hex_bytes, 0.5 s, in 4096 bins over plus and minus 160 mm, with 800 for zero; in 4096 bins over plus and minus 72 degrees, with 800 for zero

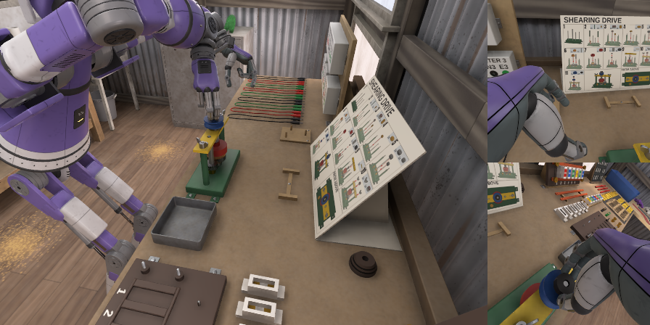R -86 332 712, -1 100 0, 14 0 -99, 28, tips 12 24 124, 24 68 125, 7 66 125, -10 40 60. L -9 318 905, -1 82 -57, -100 0 2, 41, tips 15 -8 124, 15 -85 125, 7 -44 74, -10 -40 66. Base. Camera 529, 0 58 82, 100 0 0

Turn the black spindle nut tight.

8088068037FC7FC1AAA6A8037D780580381D80180082E80180080080080080080080080080092C800800800800800800800800800800800800800800800
